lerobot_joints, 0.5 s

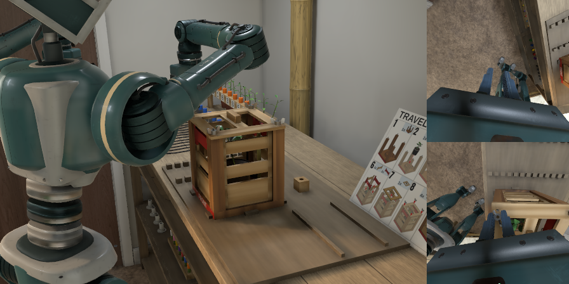R joints 109 12 -96 82 109 -91 -1, 463 -3 288, 0 0 -100, 94 -33 0, 16. L joints 128 85 -98 119 109 -113 56, 315 380 328, 0 -1 -100, 30 -96 0, 22. Torso joints 469. Base. Camera -556 -861 638, 75 58 -33, 60 -80 -4
{"right_j1.pos": 109.4, "right_j2.pos": 12.3, "right_j3.pos": -95.7, "right_j4.pos": 82.5, "right_j5.pos": 109.0, "right_j6.pos": -91.4, "right_j7.pos": -1.2, "right_grip.pos": 14, "left_j1.pos": 127.5, "left_j2.pos": 84.6, "left_j3.pos": -98.2, "left_j4.pos": 119.4, "left_j5.pos": 108.8, "left_j6.pos": -113.4, "left_j7.pos": 55.8, "left_grip.pos": 20, "t1.pos": 469.0, "forward.pos": 0.0, "left.pos": 0.0, "turn_left.pos": 0.0}

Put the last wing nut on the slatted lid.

{"right_j1.pos": 108.4, "right_j2.pos": 12.4, "right_j3.pos": -96.2, "right_j4.pos": 83.1, "right_j5.pos": 108.1, "right_j6.pos": -90.4, "right_j7.pos": -0.8, "right_grip.pos": 0, "left_j1.pos": 127.5, "left_j2.pos": 84.6, "left_j3.pos": -98.2, "left_j4.pos": 119.4, "left_j5.pos": 108.8, "left_j6.pos": -113.4, "left_j7.pos": 55.8, "left_grip.pos": 20, "t1.pos": 469.0, "forward.pos": 0.0, "left.pos": -0.1, "turn_left.pos": 0.0}
